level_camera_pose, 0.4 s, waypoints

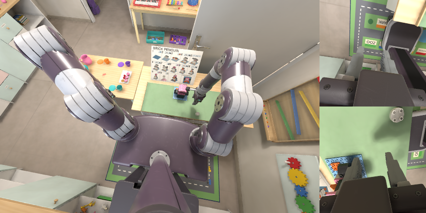R 275 772 351, -1 100 0, -13 -1 -99, 49. L -335 690 294, 0 100 0, 99 0 -17, 36. Base. Camera 898, 0 93 36, 100 0 0
R569693338499600500487499401049 L416672323500600500599500483036 B500500500

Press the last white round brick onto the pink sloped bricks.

R582706318500600500490500400049
